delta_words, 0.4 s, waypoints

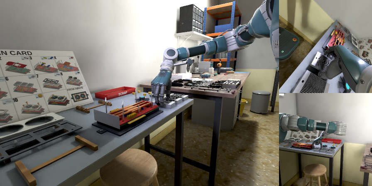R 108 187 668, 1 100 -1, -55 0 -83, 66, tips 15 6 125, 24 87 125, 6 87 125, -10 40 66, -21 39 60. Base. Camera 213, -1 22 98, 100 3 0

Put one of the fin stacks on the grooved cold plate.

R down 3 cw 1 close 8t500506500i500493500m500494500r500500500l500500500 B501500500
